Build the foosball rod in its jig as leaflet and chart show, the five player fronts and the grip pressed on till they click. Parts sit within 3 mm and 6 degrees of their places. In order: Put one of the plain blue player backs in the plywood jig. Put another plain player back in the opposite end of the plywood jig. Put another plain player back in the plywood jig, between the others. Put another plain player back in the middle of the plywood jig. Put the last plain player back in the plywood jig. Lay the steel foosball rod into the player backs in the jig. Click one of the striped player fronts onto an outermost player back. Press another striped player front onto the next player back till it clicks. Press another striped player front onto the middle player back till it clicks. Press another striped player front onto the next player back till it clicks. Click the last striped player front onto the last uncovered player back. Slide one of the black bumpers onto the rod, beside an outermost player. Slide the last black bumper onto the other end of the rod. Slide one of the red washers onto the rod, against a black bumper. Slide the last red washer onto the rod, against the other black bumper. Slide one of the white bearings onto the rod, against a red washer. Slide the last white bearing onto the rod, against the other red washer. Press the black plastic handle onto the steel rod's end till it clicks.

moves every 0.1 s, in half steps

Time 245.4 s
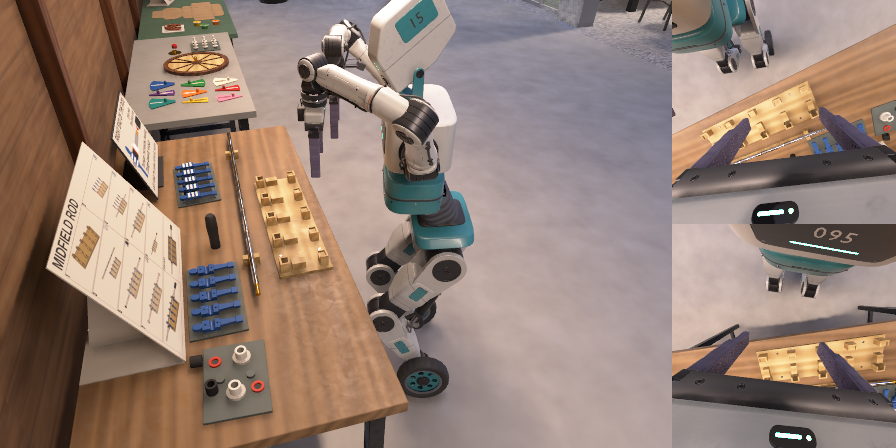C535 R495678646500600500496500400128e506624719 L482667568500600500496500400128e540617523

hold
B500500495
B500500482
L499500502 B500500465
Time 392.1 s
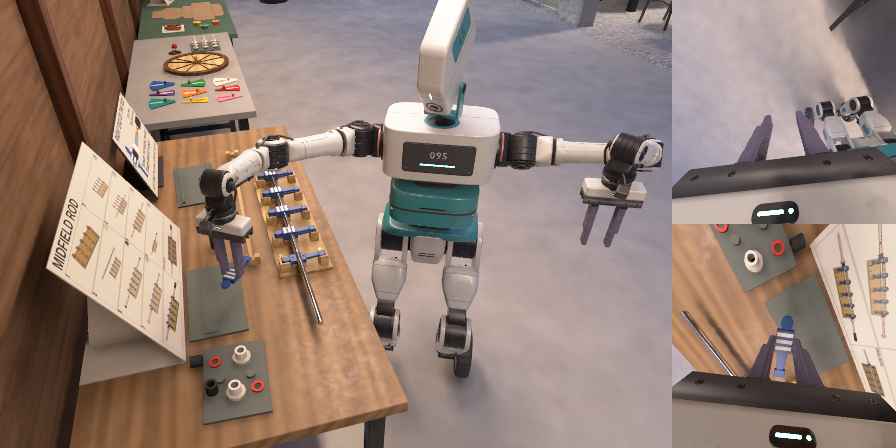C535 R428710503500600500407500537031e451661572 L659697512500600500402500520044e704662562

R532506532500522500500
R541508548500530500500
R549510553501534497500
R553510555501536497500
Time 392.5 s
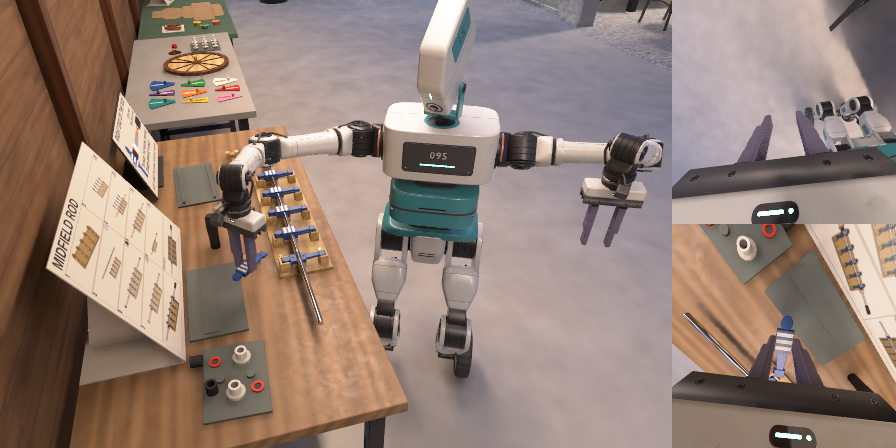C535 R437711512500600499417500555031e444664585 L659697512500600500402500520044e704662562

R553510555502536499500
R553510555502536499500
R553510555502538496500
R553510555502538496500
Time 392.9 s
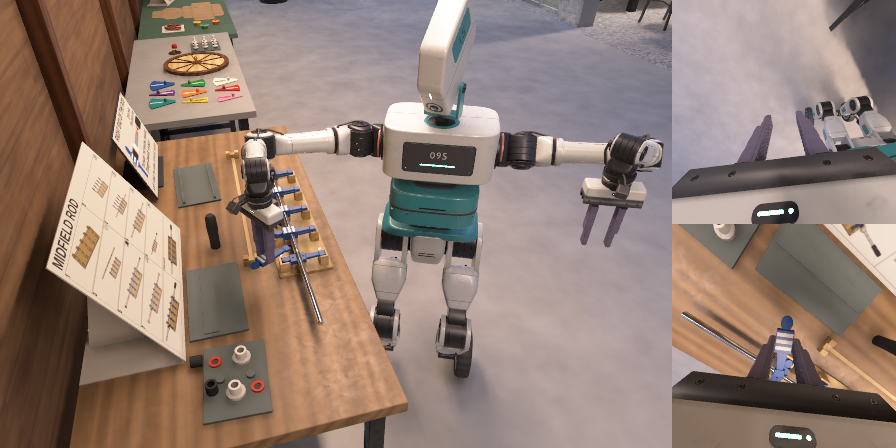C535 R448713524500600499435500576031e439667596 L659697512500600500402500520044e704662562

R553510555502536499500
R553510555502536499500
R552512553501536497500
R551516552501534497500
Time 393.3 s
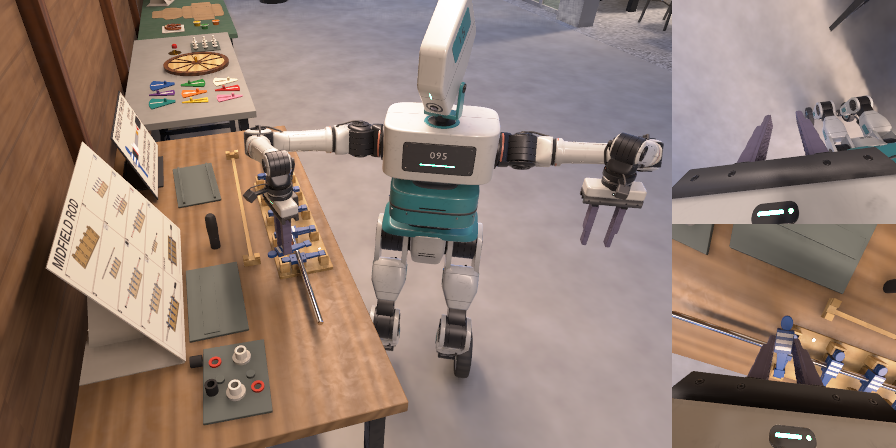C535 R460716536500600499458501591031e437669605 L659697512500600500402500520044e704662562

R545520546502530499500
R530530531502520499500
R513536515501510497500
R505524504
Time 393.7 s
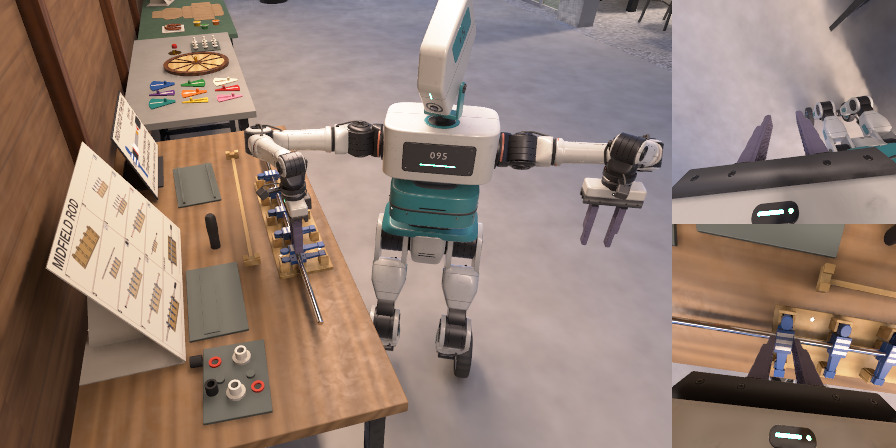C535 R467722543500600499473501596031e437670610 L659697512500600500402500520044e704662562

hold
R500500500
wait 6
R500504500501502502500
R502508499
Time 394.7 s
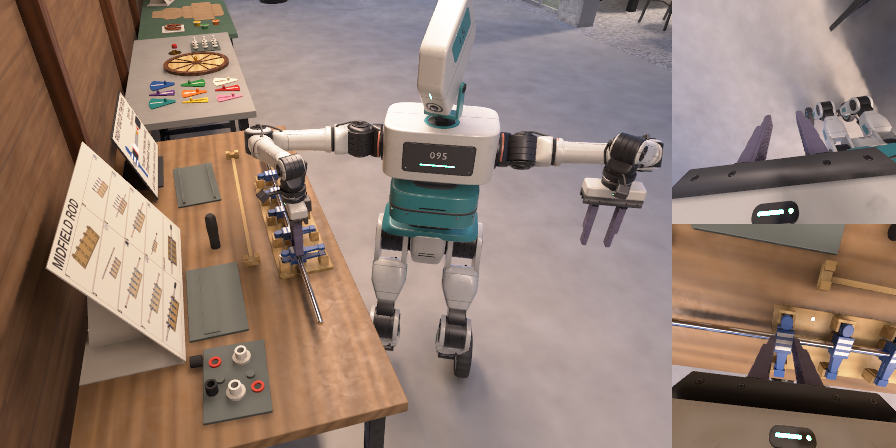C535 R467723543500600500474500597031e437671611 L659697512500600500402500520044e704662562

R502510499501502502500
R500510500
R500512500
R500512500
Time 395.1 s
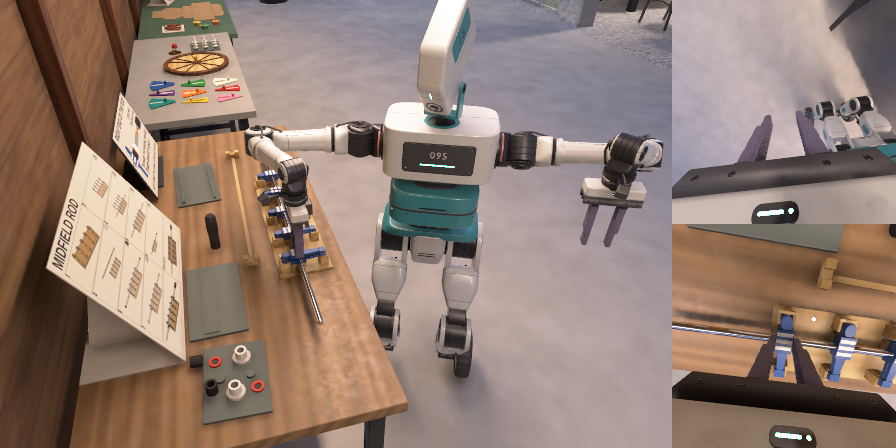C535 R467726543499600500475500597031e437671610 L659697512500600500402500520044e704662562

R500514500
R500516500
R500520500
R500524500
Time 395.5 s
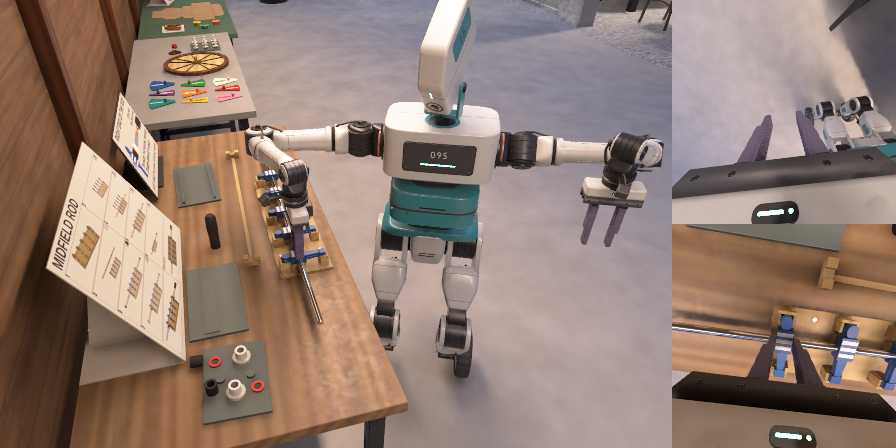C535 R467727543499600499475500597031e437671610 L659697512500600500402500520044e704662562

R500524500
hold
R500516500
R500506500
R500498500
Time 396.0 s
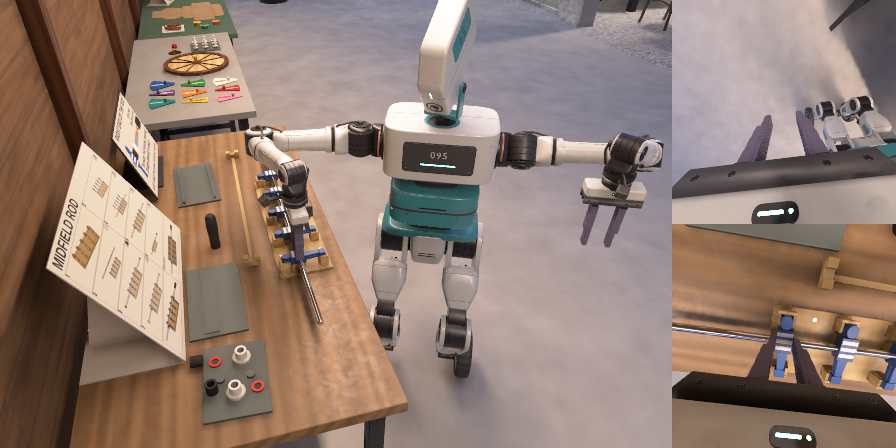C535 R467727543499600500475500597031e437671610 L659698512500600500402500520044e704662562

R500494500
R500492500
hold
hold
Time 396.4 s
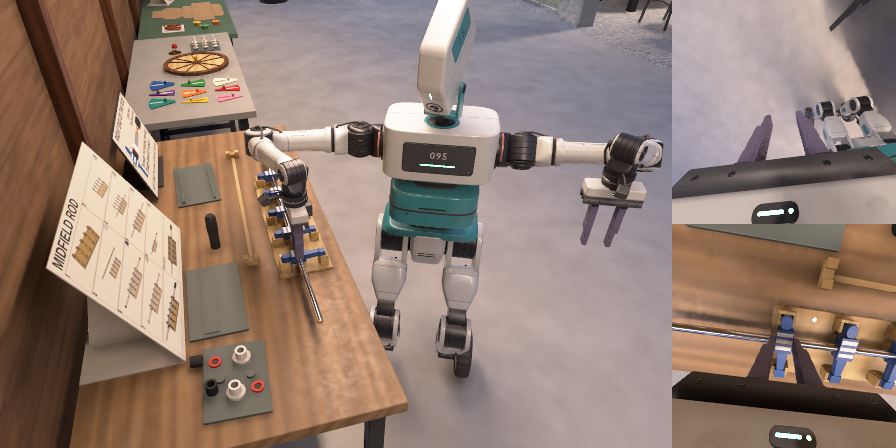C535 R467726543499600500475500597031e437671610 L659697511500600500402500520044e704662562

hold
R500502500
R500504500500500500513
hold
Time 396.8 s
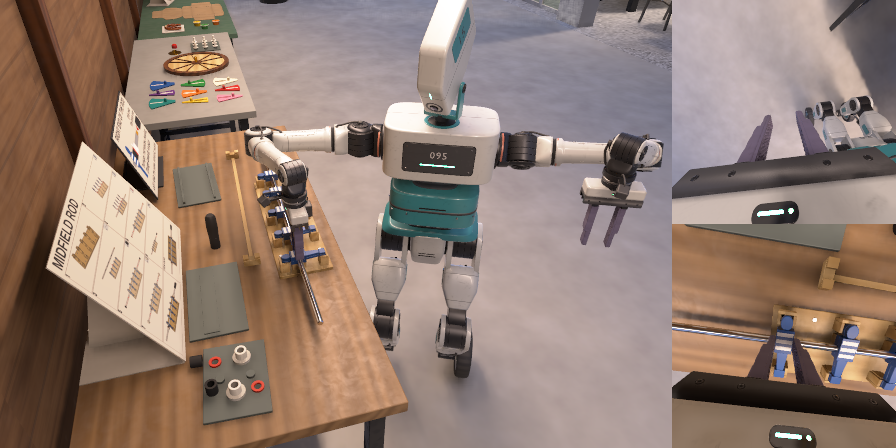C535 R467727543500600500475500597033e437671610 L659697511500600500402500520044e704662562

R500500500
hold
hold
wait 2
R500472500
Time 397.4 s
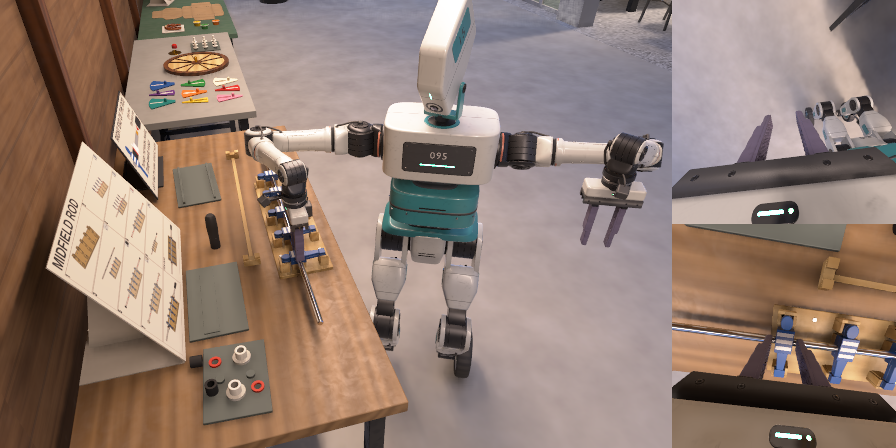C535 R467726543500600500475500597044e437671610 L659697512500600500402500520044e704662562

R498442492499498503500e503482485
R485442462495492507500e504476467
R470460432489486513489
R461484412487482517500
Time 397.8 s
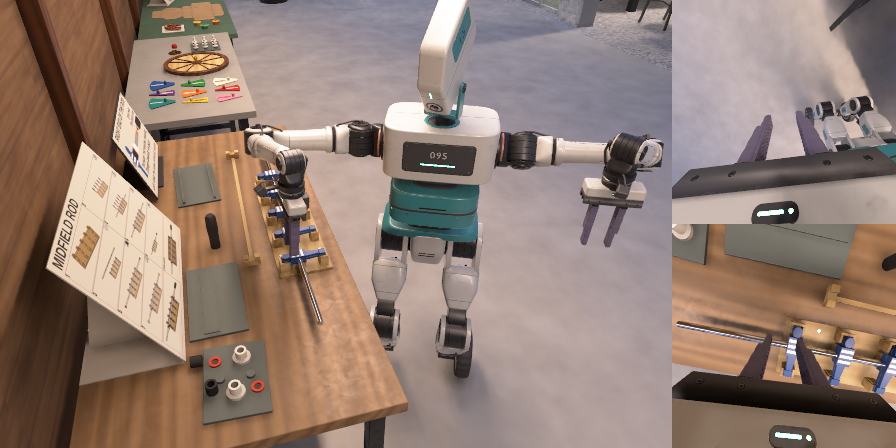C535 R462715532493600494468503595044e438667604 L659697511500600500402500520044e704662562

R458500404484480521500
R456506400482480522500
R454506400482480522500
R454506400482478522500
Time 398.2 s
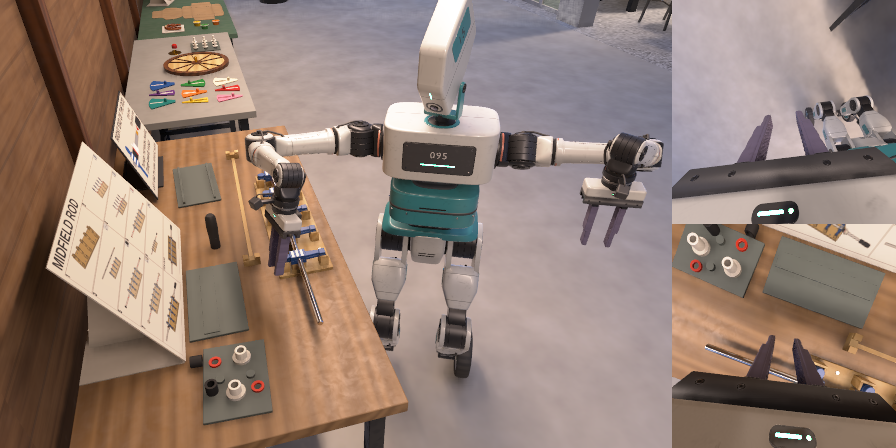C535 R453716510480596481453507588033e440667593 L659697512500600500402500520044e704662562

R456506400481478523500
R458506399480478521500
R458504399480480521500e513500467
R455504399481480523500
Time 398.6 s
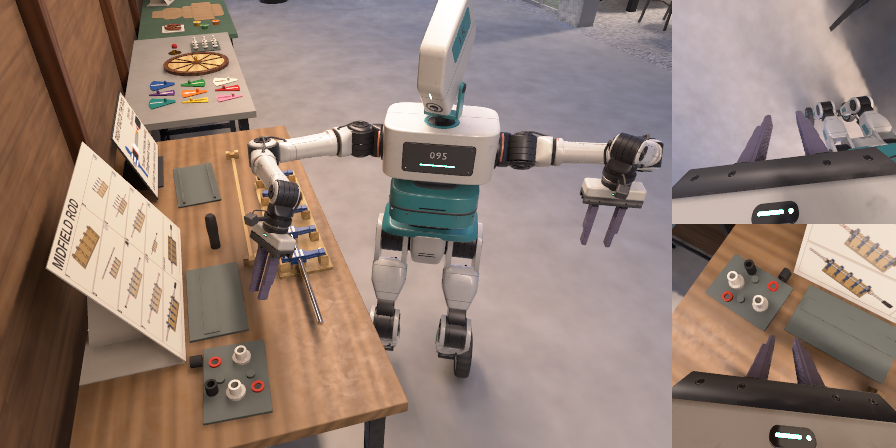C535 R443717488469589465438510578033e443668585 L659697512500600500402500520044e704662562

R457502398482478522500
R458506399482478522500
R458504399480478521500
R461502400480478521500
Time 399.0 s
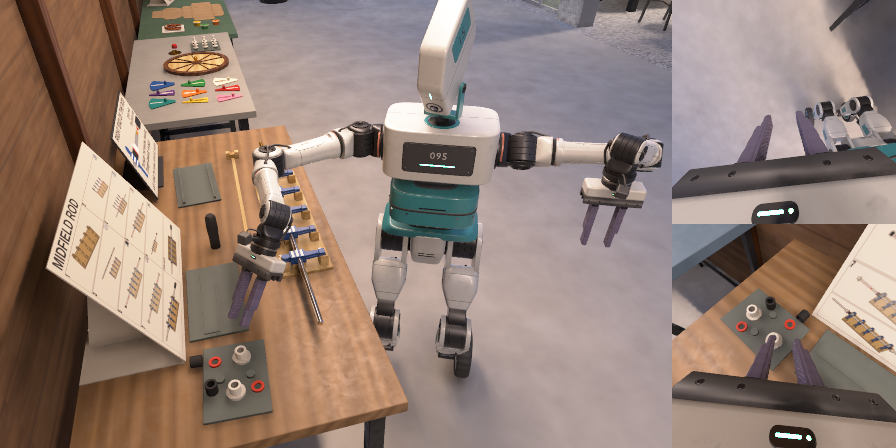C535 R434718466464578449425508566033e448670576 L659697511500600500402500520044e704662562

R461502400481480523500
R461504400482480522500
R461504400482478522500
R462510406481480520500
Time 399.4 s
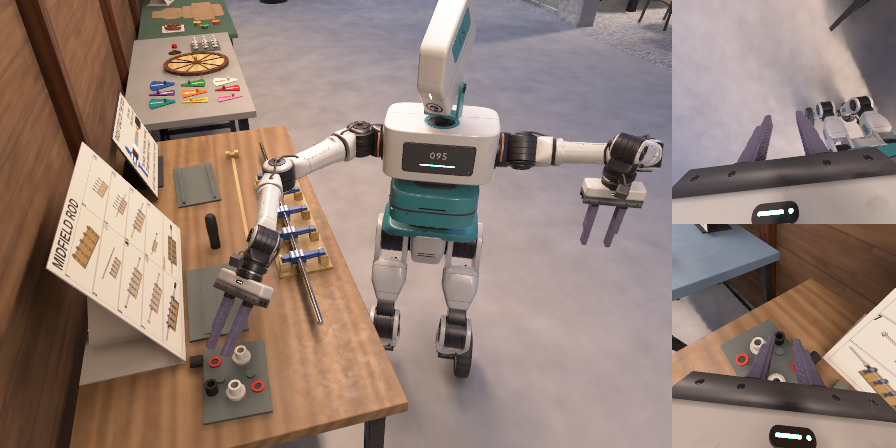C535 R426719444462565435415503552033e455674565 L659697512500600500402500520044e704662562

R468520417482482517500
R479534447488488511500
R490540478494494506500
R496526493
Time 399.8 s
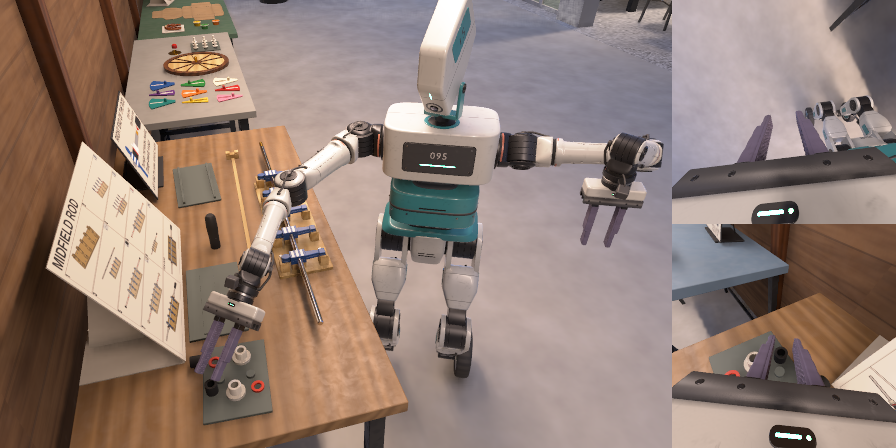C535 R422725435463558428411500546033e464680557 L659697511500600500402500520044e704662562

R498510497
hold
hold
hold
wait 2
